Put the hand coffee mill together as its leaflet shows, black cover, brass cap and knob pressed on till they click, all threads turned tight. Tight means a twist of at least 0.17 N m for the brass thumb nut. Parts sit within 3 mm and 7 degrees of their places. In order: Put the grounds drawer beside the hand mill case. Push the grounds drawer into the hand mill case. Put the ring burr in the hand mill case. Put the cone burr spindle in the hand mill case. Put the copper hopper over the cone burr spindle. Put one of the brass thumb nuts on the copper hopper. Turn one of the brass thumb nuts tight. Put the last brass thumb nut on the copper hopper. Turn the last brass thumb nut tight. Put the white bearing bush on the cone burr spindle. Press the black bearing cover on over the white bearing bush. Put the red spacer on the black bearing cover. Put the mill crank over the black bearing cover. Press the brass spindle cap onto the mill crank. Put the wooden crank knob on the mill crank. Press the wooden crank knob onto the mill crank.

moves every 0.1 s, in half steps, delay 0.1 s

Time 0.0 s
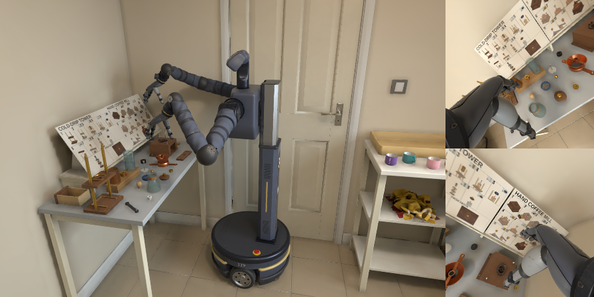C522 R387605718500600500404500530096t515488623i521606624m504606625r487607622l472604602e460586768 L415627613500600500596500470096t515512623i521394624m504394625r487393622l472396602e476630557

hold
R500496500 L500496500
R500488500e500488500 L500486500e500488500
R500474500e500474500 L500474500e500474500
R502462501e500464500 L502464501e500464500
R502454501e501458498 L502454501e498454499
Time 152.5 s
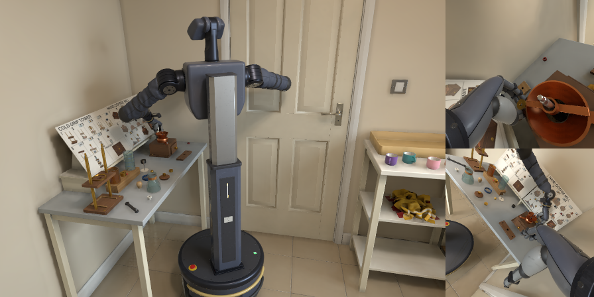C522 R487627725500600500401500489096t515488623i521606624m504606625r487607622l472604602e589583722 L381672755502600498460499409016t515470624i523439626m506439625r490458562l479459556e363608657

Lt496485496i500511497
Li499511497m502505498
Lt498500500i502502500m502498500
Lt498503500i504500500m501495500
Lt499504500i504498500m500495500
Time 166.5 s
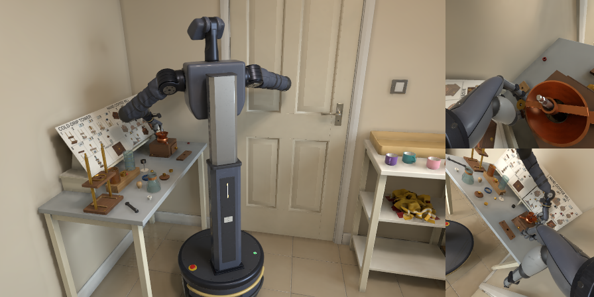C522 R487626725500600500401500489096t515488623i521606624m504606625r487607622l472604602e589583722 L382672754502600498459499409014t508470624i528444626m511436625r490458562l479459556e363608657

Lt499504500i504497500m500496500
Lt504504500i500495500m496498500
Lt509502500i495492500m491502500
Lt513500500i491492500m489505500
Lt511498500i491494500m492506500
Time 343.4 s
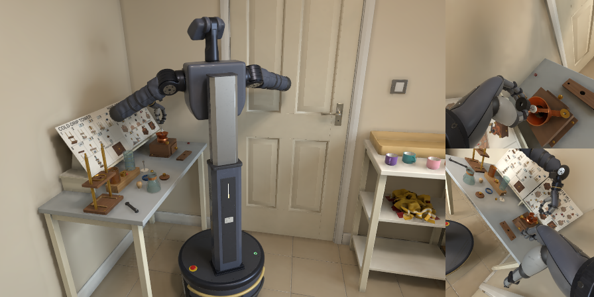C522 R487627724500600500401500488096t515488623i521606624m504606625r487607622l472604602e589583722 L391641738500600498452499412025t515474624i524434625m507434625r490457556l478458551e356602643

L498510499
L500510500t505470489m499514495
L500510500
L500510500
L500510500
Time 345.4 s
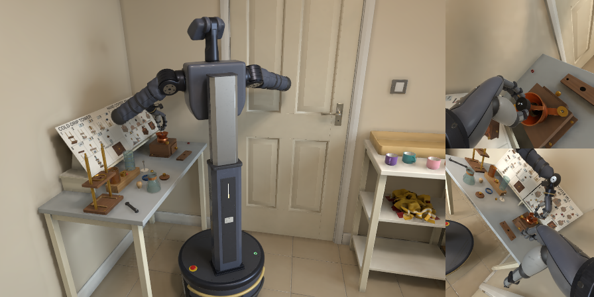C522 R487627724500600500401500488096t515488623i521606624m504606625r487607622l472604602e589583722 L391653738501600499452499412025t516474624i524434625m506434625r490457556l478458551e359606642

L500510500
L500510500
L500510500
L502510501
L503508499
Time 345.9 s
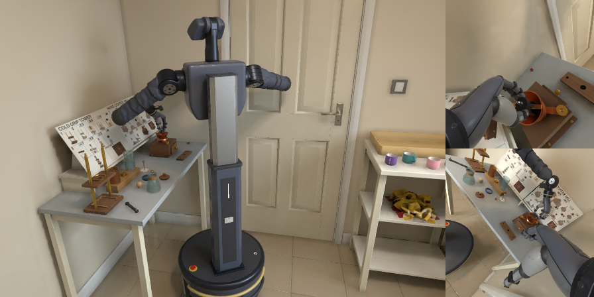C522 R487627724500600500401500488096t515488623i521606624m504606625r487607622l472604602e589583722 L391656738500600498452499412025t516474624i524434625m506434625r490457556l478458551e359607641

L501506498
L500500500
hold
hold
hold
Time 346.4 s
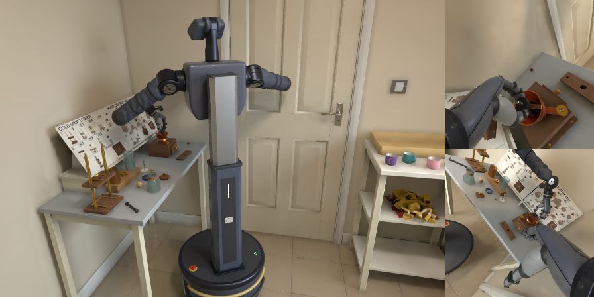C522 R487627724500600500401500488096t515488623i521606624m504606625r487607622l472604602e589583722 L391656738500600499452499412025t516474624i524434625m506434625r490457556l478458551e359607641

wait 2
L501504498
L501508498
L501510498
L501514498
L501518498
L501520498
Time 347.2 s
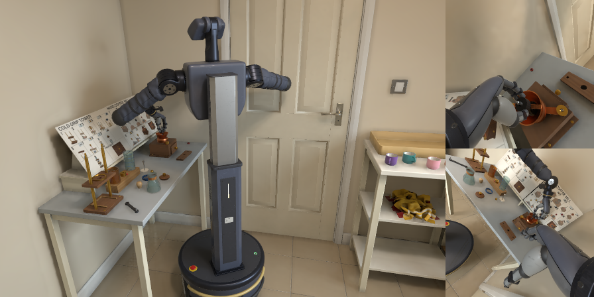C522 R487626724500600500401500488096t515488623i521606624m504606625r487607622l472604602e589583722 L391657738500600499452500412025t515474624i524434625m506434625r490457556l478458551e359608641

L501522498
L501526498
L501530498
L501532498
hold
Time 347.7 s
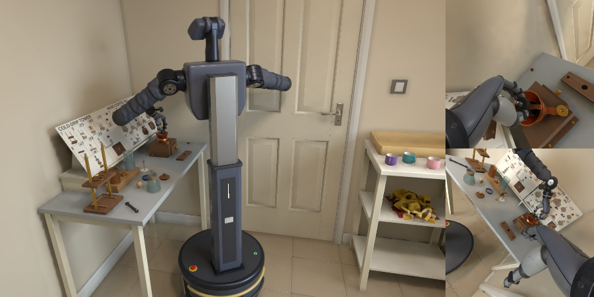C522 R487626723500600500401500488096t515488623i521606624m504606625r487607622l472604602e589583722 L391657738500600500452500412025t515475624i524435625m506435624r490457556l478458551e360608641

hold
L500522496
L500514496
L501508498
L501502498
L502502496
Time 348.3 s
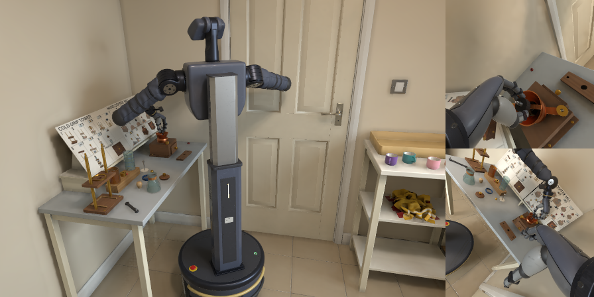C522 R487627724500600500401500488096t515488623i521606624m504606625r487607622l472604602e589583722 L391657738500600499452499412025t515475624i524435625m506435624r490457556l478458551e359608641

L501502498
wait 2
Lt501484496i499508498m500507498
Lt500501500i500501500m500501500
Lt500502500i500499500m500499500
Lt500502500i500497500m500497500
Lt500503500i500496500m500496500
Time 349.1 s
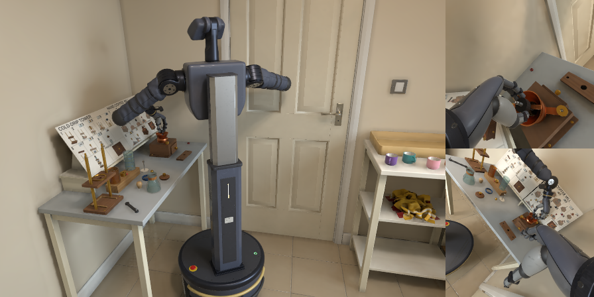C522 R487627724500600500401500488096t515488623i521606624m504606625r487607622l472604602e589583722 L391657738501600499452499412029t515478624i524434625m506433625r490457556l478458551e359608641

Lm500497500
Lm500498500
hold
L500490500t500499500i500499500r500502504l501502502
L500470500r500501503l500501503
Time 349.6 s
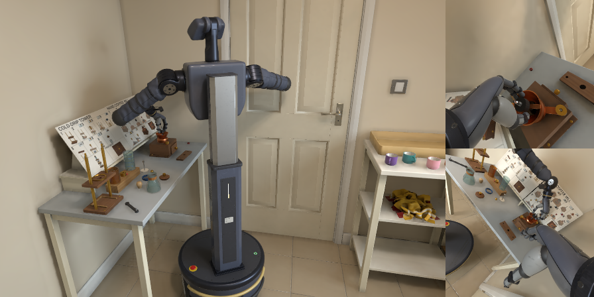C522 R487627724500600500401500488096t515488623i521606624m504606625r487607622l472604602e589583722 L391657738500600498452499412035t515480624i524430625m506429625r490457556l478458551e359608641

L500454500m500499500r500502507l501502506
L500448500502500501500t500499500i499499500l500501504
L500460500t500499500r500500504
L500480500r500500502l500500502
Lr500500502
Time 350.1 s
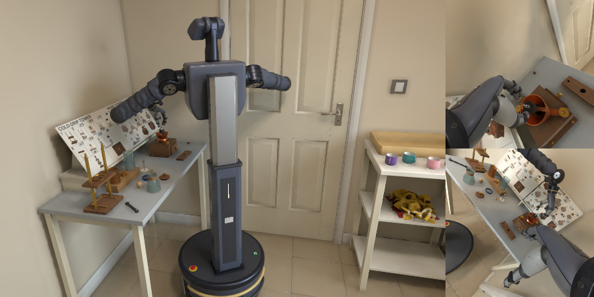C522 R487627724500600500401500488096t515488623i521606624m504606625r487607622l472604602e589583722 L391647738500600499452499412035t515478624i523429625m506428625r490459564l478460557e357604642

hold
Lr500500502l500500501
L500500500t500501500i500498500m500501500
Lt500508501i499490502m499508496
Lt500520502i496478502m499522479
Lt500528500i495472499m500527459
Lt500525497i494477496m501518460l501501501
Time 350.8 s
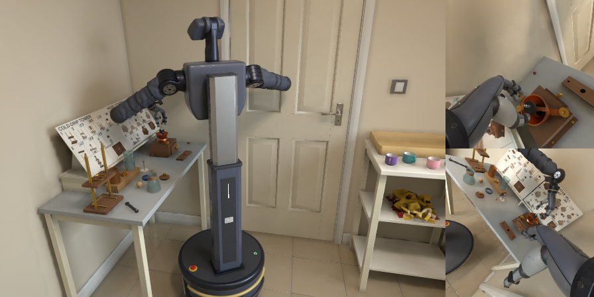C522 R487627724500600500401500488096t515488623i521606624m504606625r487607622l472604602e589583722 L391646738500600499452499412044t515487626i522417628m505440618r490459566l478460559e357604642

Li495488497
Lm501500489
hold
Lm500499497
hold
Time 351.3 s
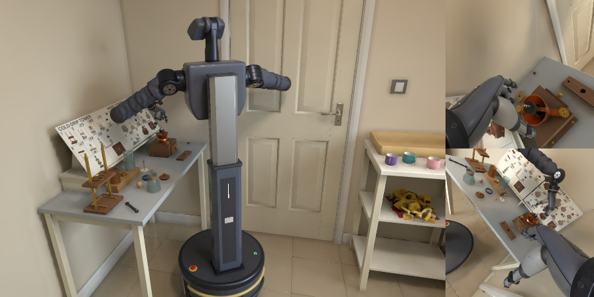C522 R487627724500600500401500488096t515488623i521606624m504606625r487607622l472604602e589583722 L391646738500600499452499412071t515512623i515395624m506457576r490459567l479461560e357604642

hold
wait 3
L535512494500488500500t500492502i500507502
L571526486500474500500t500485501i500517499
L593536484500466500500t500484498i500517496
L598540491500464500500t500489495i500513490
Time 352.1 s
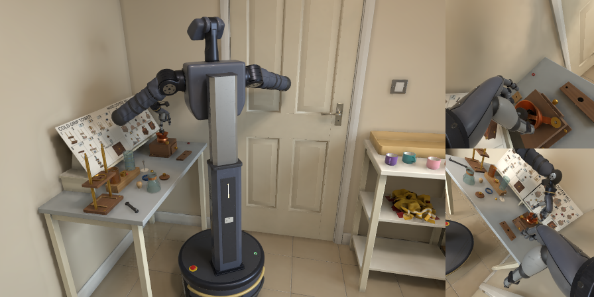C522 R486627724500600500401500488096t515488623i521606624m504606625r487607622l472604602e589583722 L401650736500600499463499407054t515501625i515408624m506456574r490459567l479461560e359607641

L596544506502462501500t500491489i501512484
L588550522502462501500t501490485i501511488
L577556542500462500500t501489487i501510493
L567560557500460500500t501487493i500505499
L557560567501462503500t500492498
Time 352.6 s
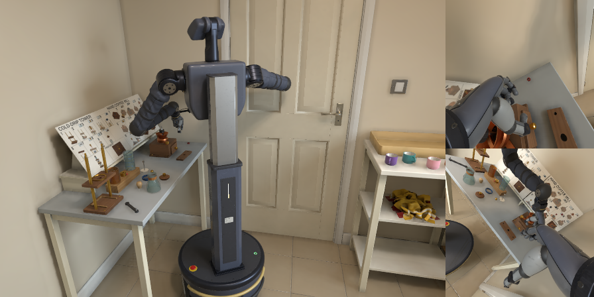C522 R486627724500600500401500488096t515488623i521606624m504606625r487607622l472604602e589583722 L425664742501600499498499400026t516483608i516427608m506456574r490459567l479461560e378625649

L546558575501462503500t500498499i501506499m500500499r500500499l500500499
L528554583502462501500t500502500i500502500m499500500l500499500
L508550591502462501500t500499500i500501500m499500500
L489546596502462501500m500500501
L479544598502464501500t501495498i501505498m501500499r500500499l500500499
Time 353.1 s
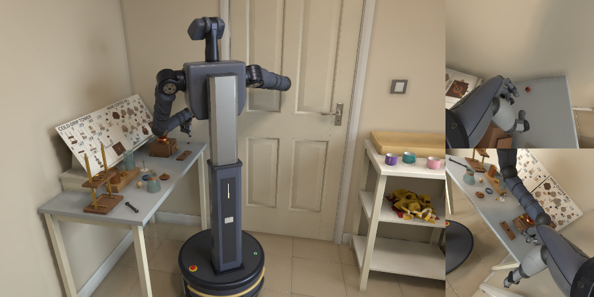C522 R487627724500600500401500488096t515488623i521606624m504606625r487607622l472604602e589583722 L433679764501600500534499406019t516478607i517431608m506456574r490459566l479460560e403633666

L479546577501472503500t501499500i500501500m501500500r500501500l500501500
L483546552502480501500i500499500
L488530526502490501500r500500501
L492510507
hold
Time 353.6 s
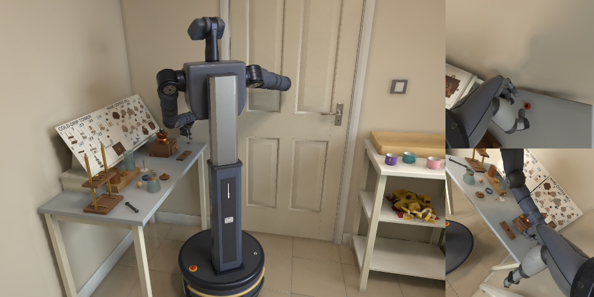C522 R487627724500600500401500488096t515488623i521606624m504606625r487607622l472604602e589583722 L430689779500600500551500414017t517476607i517431607m507456574r490460566l479461560e417626681

hold
hold
hold
hold
hold
hold
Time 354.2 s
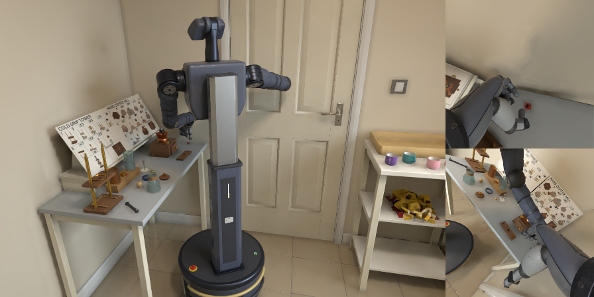C522 R487627724500600500401500488096t515488623i521606624m504606625r487607622l472604602e589583722 L429689779500600500551500414017t517476607i517431607m507456574r490460566l479461560e417626681

hold
L498520499
L496540500
L498546499e504490514
L500538500e499486518
L497522501e501490512
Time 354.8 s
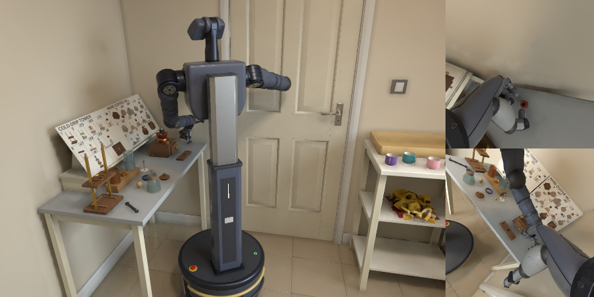C522 R487627724500600500401500488096t515488623i521606624m504606625r487607622l472604602e589583722 L429696779500600500551500414017t517476607i517431607m507456574r490460566l479461560e418625683

Le501498503
hold
hold
hold
L500502500
hold
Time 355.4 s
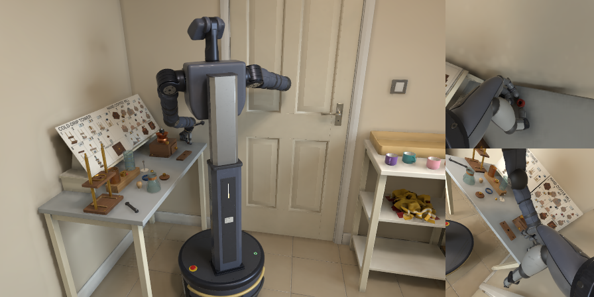C522 R487627724500600500401500488096t515488623i521606624m504606625r487607622l472604602e589583722 L429698779500600500551500414017t517476607i517431607m507456574r490460566l479461560e418624684

L500502500
Lt500496500i500504501
Lt500495500
Li500505500
Lt500497500i501506500
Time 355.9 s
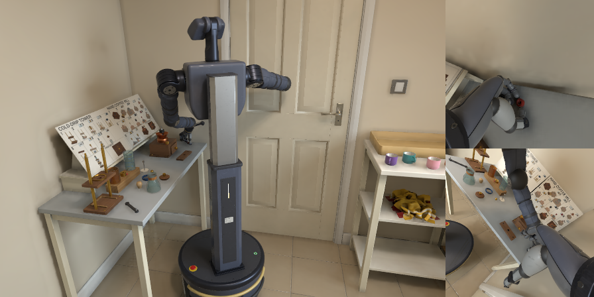C522 R487627724500600500401500488096t515488623i521606624m504606625r487607622l472604602e589583722 L429699779500600500551500414013t517473607i517433608m507456574r490460566l479461560e418624684

hold
Lt500498500i501505500
Lt500498500i500505500
Lt500497500i500506500
L500502500t500500499i500502499
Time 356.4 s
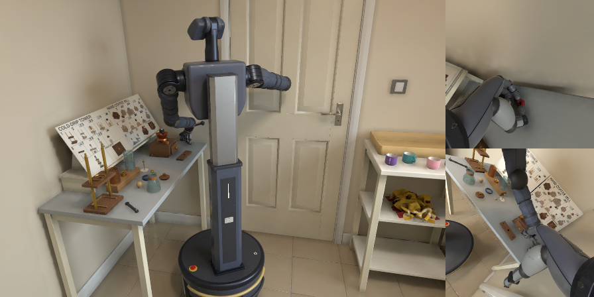C522 R487627724500600500401500488096t515488623i521606624m504606625r487607622l472604602e589583722 L429699779500600500551500414006t517470607i518440609m507456574r490460566l479461560e418624684

Lt501497498i501503497m500500498r500500497l500499498
Lt501495497i501505496m500500497l501500497
Lm500500497r500500497l501499497
Lt500494497i501507497m500500497r500500497l501499497
Lm500500497r500500497
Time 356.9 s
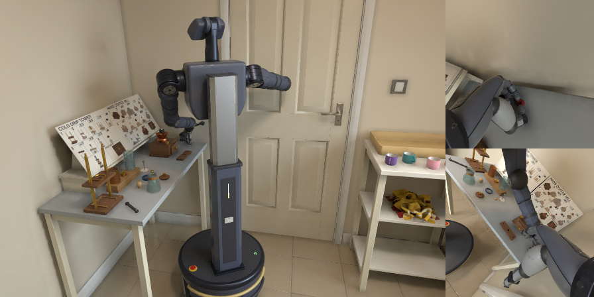C522 R487627724500600500401500488096t515488623i521606624m504606625r487607622l472604602e589583722 L429699779500600500551500414004t518468606i518441608m507456571r490460563l479461557e419624684

L500502500m500500497r500500497l500500498
Lm500500497r500500497l500500498
hold
Lm500500497r500499497l500499498
hold
Lm500500497l500499498
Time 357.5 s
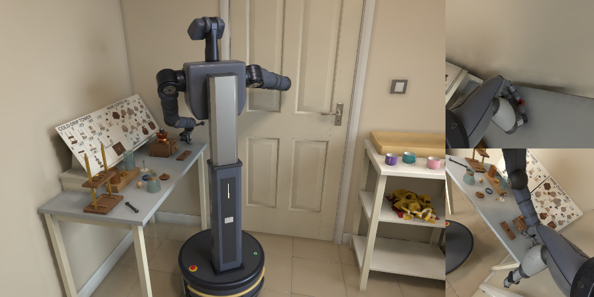C522 R487627724500600500401500488096t515488623i521606624m504606625r487607622l472604602e589583722 L429699779500600500551500414004t518468606i518441608m507456566r491460558l479460553e419624684

Lm500499498r499499499
L500498500
L500492500
L500484500i502508496r500498499
L498480499
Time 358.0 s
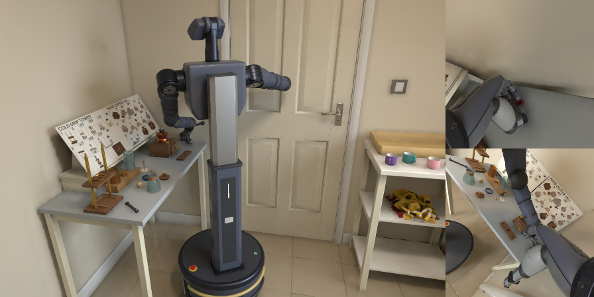C522 R487627724500600500401500488096t515488623i521606624m504606625r487607622l472604602e589583722 L429699779500600500551500414005t518468606i518441608m507455563r490458556l478459551e418624684

L499478497
L501478498
L500480500498498499500
L500488500
hold
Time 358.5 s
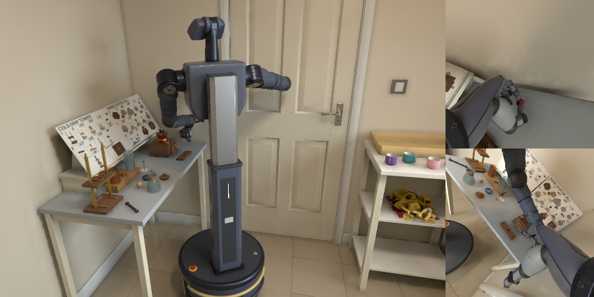C522 R487627724500600500401500488096t515488623i521606624m504606625r487607622l472604602e589583722 L429693779500600500551500414005t518468606i519441608m507455563r490457556l478459551e416625683

hold
L485472485
L469444470
L455432453501500498500
L447430442
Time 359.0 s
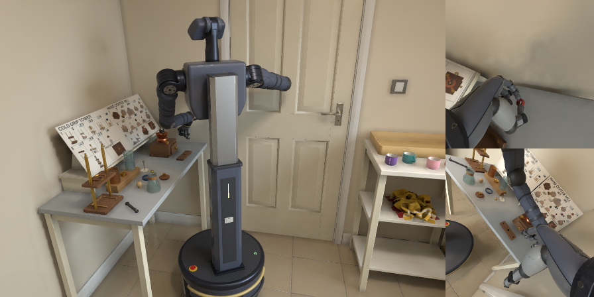C522 R487627724500600500401500488096t515488623i521606624m504606625r487607622l472604602e589583722 L426686776500600500552500414004t518467606i519441608m507455563r490457556l478459551e410627679

L442430439501502498500e421506444
L442430439e424498448
L442432439e432492450
L444432440
L442430439499500497500
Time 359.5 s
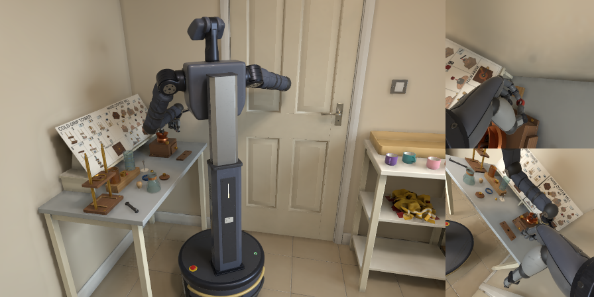C522 R487627724500600500401500488096t515488623i521606624m504606625r487607622l472604602e589583722 L411668760501600501551500414004t518467606i519441608m507455563r490457556l478459551e391628663

L443430437
L443430437
L444436440
L452456449t500496498m500500499
L464480462
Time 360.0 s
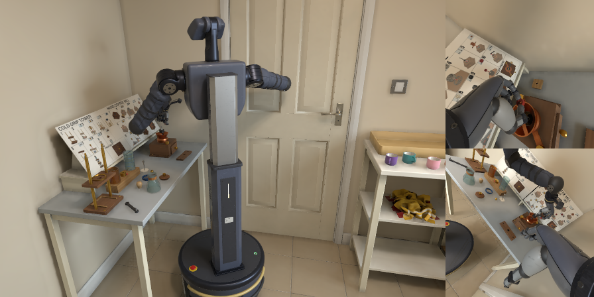C522 R487627724500600500401500488096t515488623i521606624m504606625r487607622l472604602e589583722 L395649743502600501551500414004t518467606i519441608m507455563r490457556l478459551e375623650

L479494480
hold
hold
hold
hold
